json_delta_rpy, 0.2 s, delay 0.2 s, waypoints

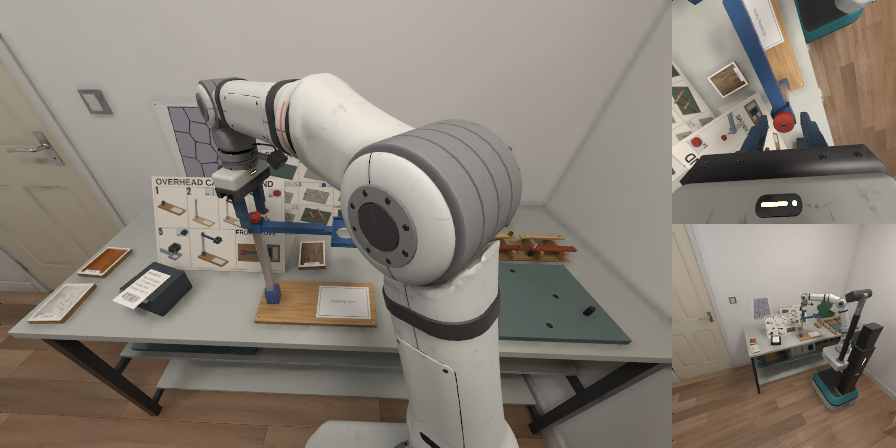R 441 346 312, 0 0 -100, -96 30 0, 46. Base. Head 2 38. Camera 10 153 632, 79 3 -62, 4 -100 0

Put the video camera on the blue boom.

{"arm": {"position": {"x": 0.0, "y": 0.0, "z": 10.0}, "rotation": {"roll": 0.0, "pitch": -0.1, "yaw": 0.5}, "grip": 0.45}, "base": {"forward": 0.9, "left": 0.0, "turn_left": 0.0}, "head": {"pan": 0.8, "tilt": 0.0}}
